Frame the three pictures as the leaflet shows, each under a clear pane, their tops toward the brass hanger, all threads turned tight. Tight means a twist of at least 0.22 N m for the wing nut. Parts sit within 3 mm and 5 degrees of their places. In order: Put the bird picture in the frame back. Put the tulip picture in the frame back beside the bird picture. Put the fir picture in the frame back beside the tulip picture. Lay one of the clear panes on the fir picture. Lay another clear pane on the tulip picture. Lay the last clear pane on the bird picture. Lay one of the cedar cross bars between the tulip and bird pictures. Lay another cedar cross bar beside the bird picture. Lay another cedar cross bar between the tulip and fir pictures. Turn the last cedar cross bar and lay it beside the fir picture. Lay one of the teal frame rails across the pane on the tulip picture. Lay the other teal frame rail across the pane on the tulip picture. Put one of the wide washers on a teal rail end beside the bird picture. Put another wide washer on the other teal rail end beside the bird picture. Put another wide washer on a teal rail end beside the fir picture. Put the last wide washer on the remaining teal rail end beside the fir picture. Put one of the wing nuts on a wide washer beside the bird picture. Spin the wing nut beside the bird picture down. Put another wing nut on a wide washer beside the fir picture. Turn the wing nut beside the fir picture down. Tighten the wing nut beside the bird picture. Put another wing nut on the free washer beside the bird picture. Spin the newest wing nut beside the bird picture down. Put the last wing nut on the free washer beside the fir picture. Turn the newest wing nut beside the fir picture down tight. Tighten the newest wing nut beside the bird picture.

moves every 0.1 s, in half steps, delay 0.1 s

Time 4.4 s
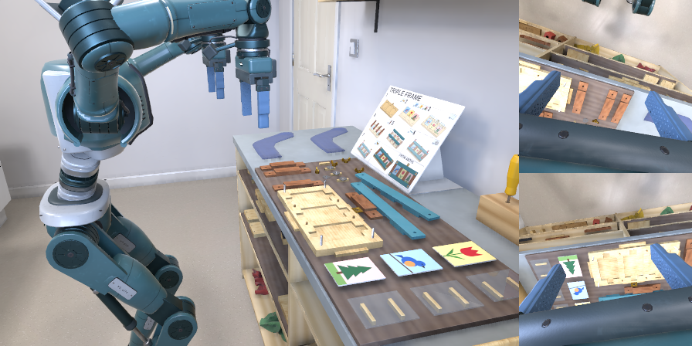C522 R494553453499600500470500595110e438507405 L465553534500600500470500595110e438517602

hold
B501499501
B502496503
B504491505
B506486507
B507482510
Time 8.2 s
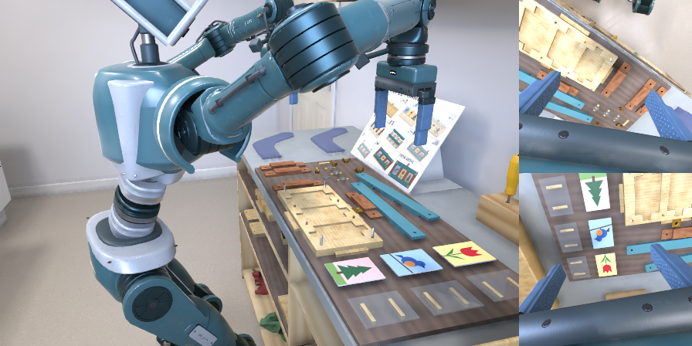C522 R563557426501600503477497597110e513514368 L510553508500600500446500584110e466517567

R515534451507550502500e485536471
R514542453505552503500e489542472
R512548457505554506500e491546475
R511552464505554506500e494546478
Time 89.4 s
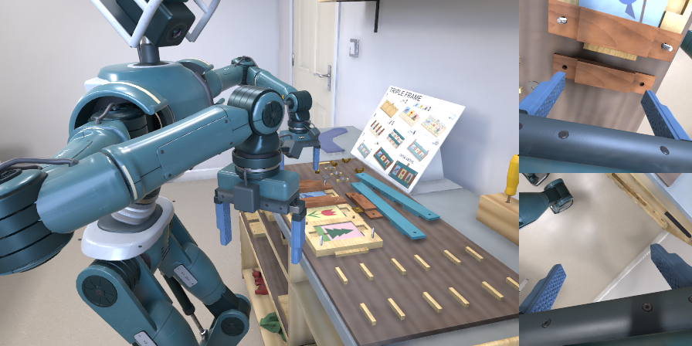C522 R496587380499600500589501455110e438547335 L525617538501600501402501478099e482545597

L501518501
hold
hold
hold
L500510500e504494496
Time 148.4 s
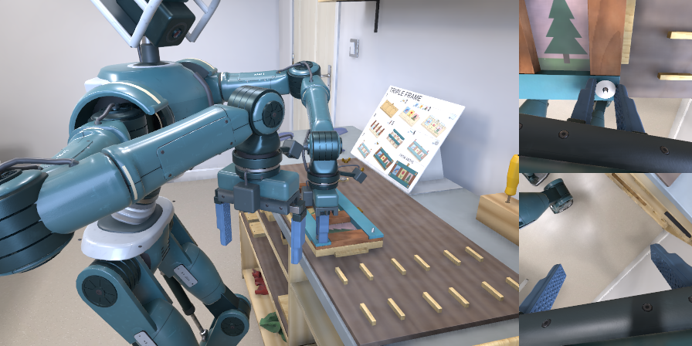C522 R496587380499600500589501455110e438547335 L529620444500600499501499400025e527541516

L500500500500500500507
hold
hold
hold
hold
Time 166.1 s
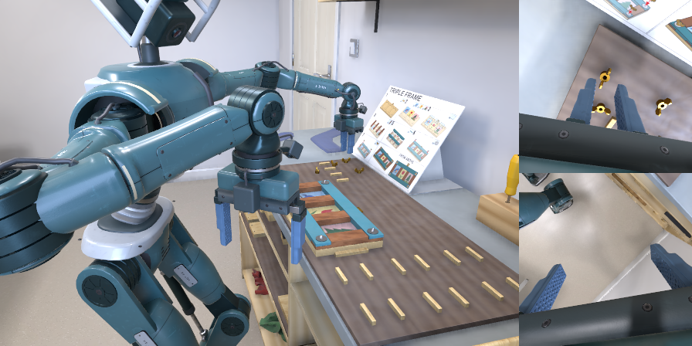C522 R496587380499600500589501455110e438547335 L575619592500600501546501411026e502547584

L500514500
L500524500
L500532500
L500536500
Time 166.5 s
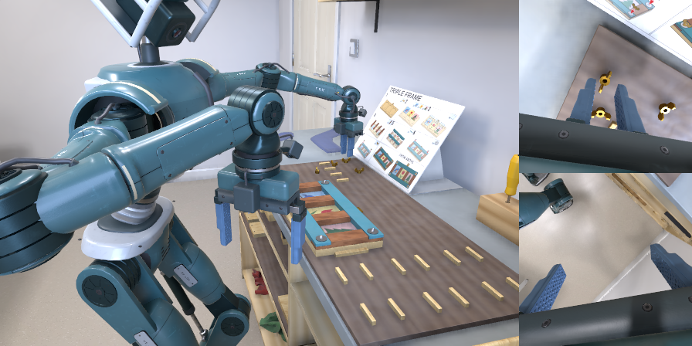C522 R496587380499600500589501455110e438547335 L575624592500600501546501411026e502549584

L500530500
L500520500
L500508500
L500502500
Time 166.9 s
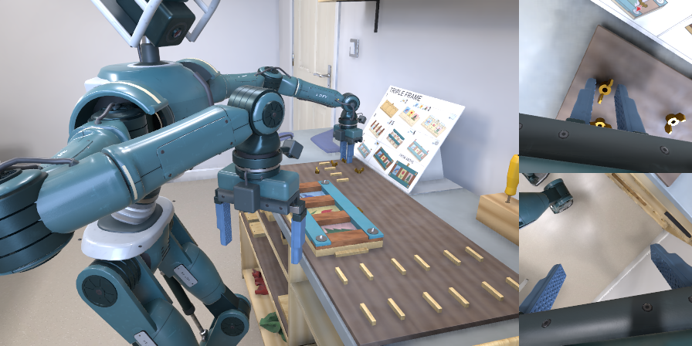C522 R496587380499600500589501455110e438547335 L575629592500600501546501411026e503552583

L500500500500500500482
hold
hold
hold
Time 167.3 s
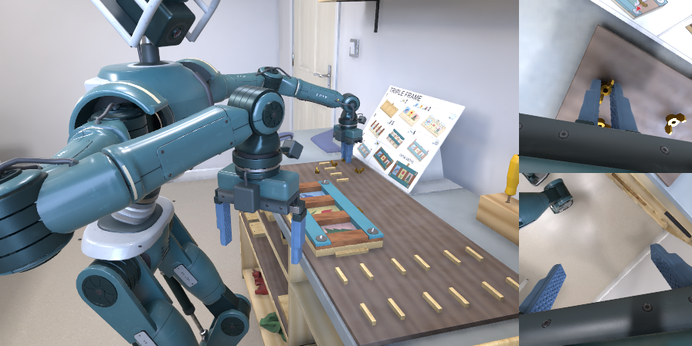C522 R496587380499600500589501455110e438547335 L575629592500600501546501411014e503552583

hold
hold
L500484500
L499466499
L495442491
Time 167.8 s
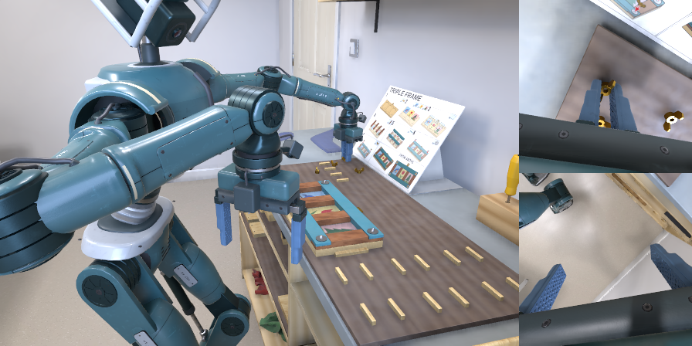C522 R496587380499600500589501455110e438547335 L575625592500600501546501411014e502550584

L491428481499500501500
L483440467
L477462451e478476517
L472482442e479482516
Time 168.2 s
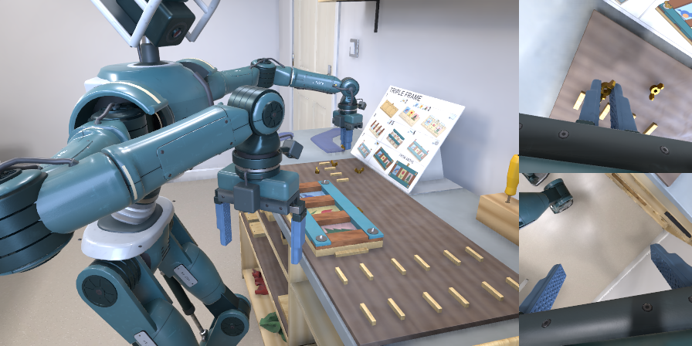C522 R496587380499600500589501455110e438547335 L572613585500600501546501411014e497544588

L469494439e482488513
L471500437
L472502439
L471502437499500501500
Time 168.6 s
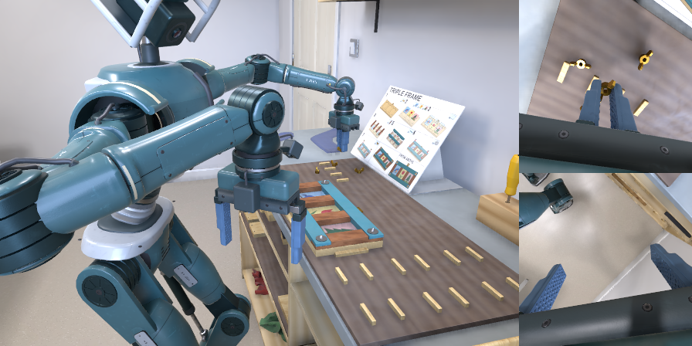C522 R496587380499600500589501455110e438547335 L565612571500600501546501411014e494542590

L471500437
L471500437
L472502439
L472500439
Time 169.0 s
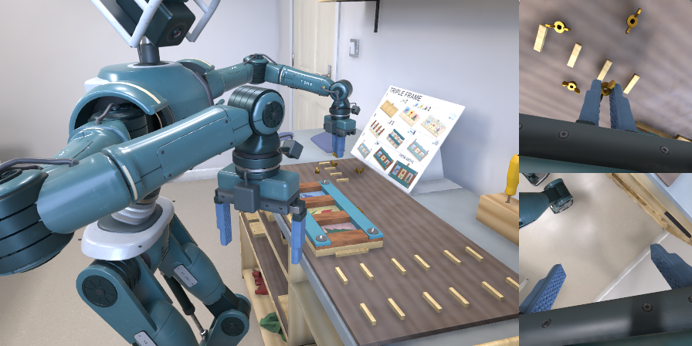C522 R496587380499600500589501455110e438547335 L559612558500600501546501411014e493542591

L471500437
L471500437
L471502437
L471502437e513488488
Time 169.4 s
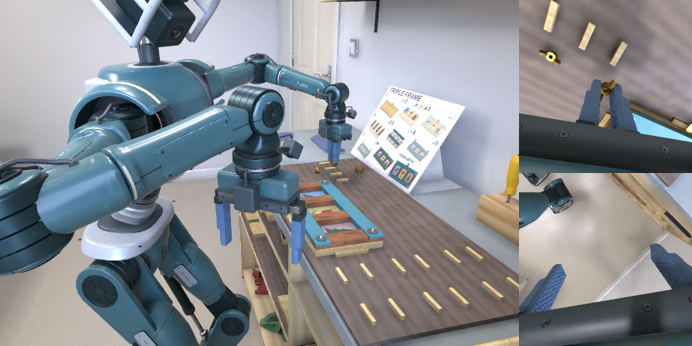C522 R496587380499600500589501455110e438547335 L553612544500600501546500411014e495542589

L472500439e518486484
L472498439e518496487
L471500440e519500485
L476502452e518496484
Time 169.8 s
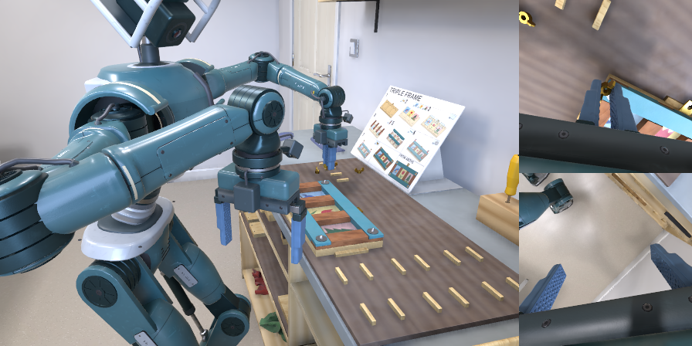C522 R496586380499600500589501455110e438547335 L546612530500600500546500411014e499540586

L484500464
L493500480
L497500494
hold
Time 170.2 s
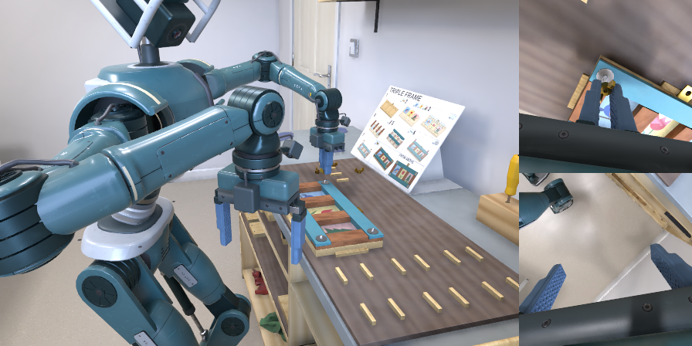C522 R496587380499600500589501455110e438547335 L544612525500600500546500411014e501539584

hold
L501512501
L501524501500502500500
L500524500
L500518500
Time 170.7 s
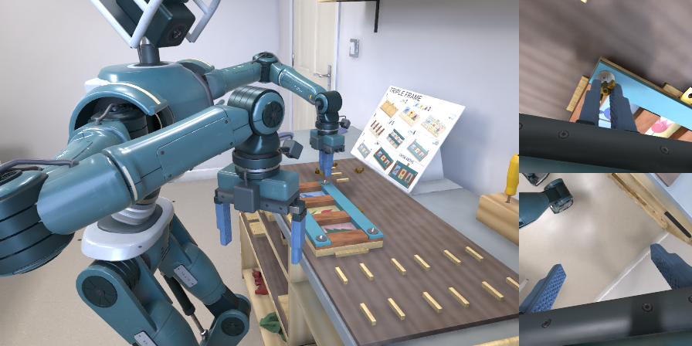C522 R496587380499600500589501455110e438547335 L544615525500600500545500411014e501541584

L500512500
L500508500
L500508500
L500508500
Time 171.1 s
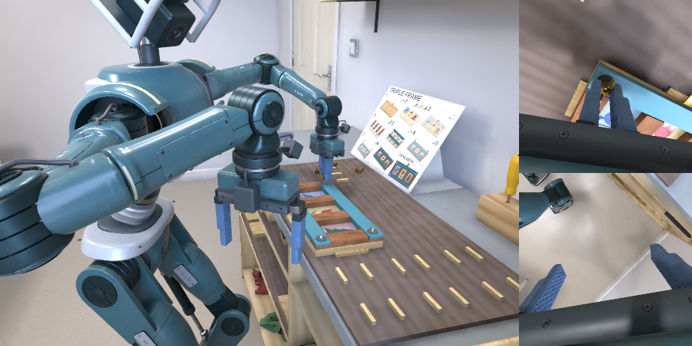C522 R496587380499600500589501455110e438547335 L544618525500600500545500411014e502542584

hold
hold
hold
L500504500501546499500
L500504500500586500531
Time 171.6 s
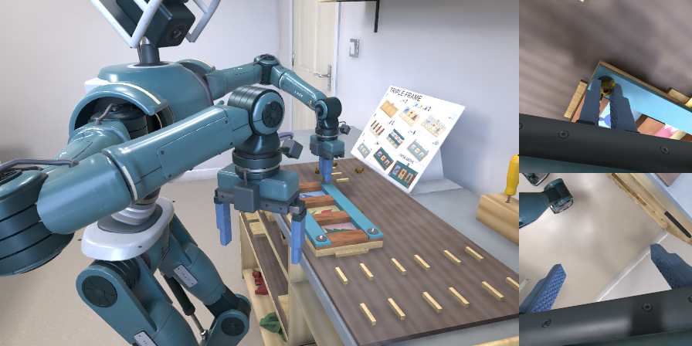C522 R496587380499600500589501455110e438547335 L544618525500600500541500409014e502542584

L500504500500564500500e500496500
hold
hold
hold
